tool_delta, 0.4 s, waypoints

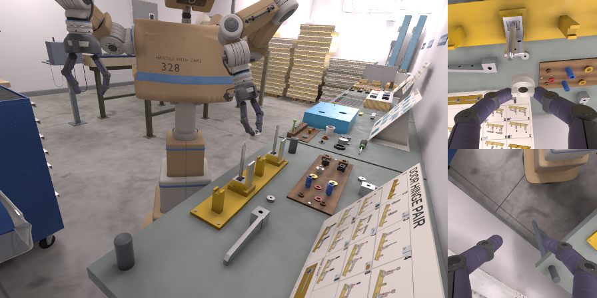R -379 165 700, 0 100 0, 100 0 7, 50, tips 0 -33 146, 0 33 147. L 120 254 707, 34 91 -24, 60 -1 80, 23, tips 0 21 145, 0 -18 146. Base. Camera 1311, 3 42 91, 100 -8 0

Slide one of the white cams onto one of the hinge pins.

R500500500500500499501t500499499i500500500 L518482483499499496486t500494498i500510497 B500500499
